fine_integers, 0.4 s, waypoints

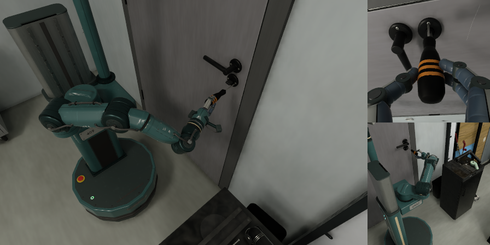R 416 377 945, -34 94 5, -11 1 -99, 22, tips 0 -17 120, 10 19 123, -10 20 123. Camera 839 -127 1594, -49 41 -77, 64 77 0
41596,37734,94527,-15200,-1878,3568,2225,0,-1709,11998,967,1867,12294,-967,2046,12271

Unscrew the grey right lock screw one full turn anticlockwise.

41372,38547,94779,-15648,-4428,1173,700,0,433,11026,967,-33,11526,-967,-67,11498
